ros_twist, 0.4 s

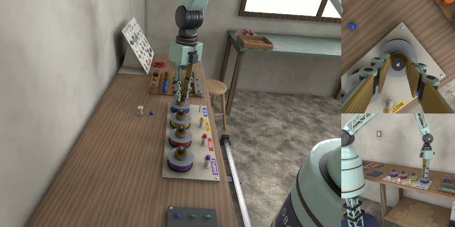R 387 -644 99, 0 0 -100, -75 -66 0, 36. Base. Camera 435 312 610, 0 -84 -55, -100 -4 6

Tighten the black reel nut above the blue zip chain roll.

twist: {linear: {x: 0.000, y: 0.000, z: 0.000}, angular: {x: 0.00, y: 0.00, z: 1.52}}
gripper: {position: 0.036}
cmd_vel: {linear: {x: 0.000, y: 0.000}, angular: {z: 0.000}}
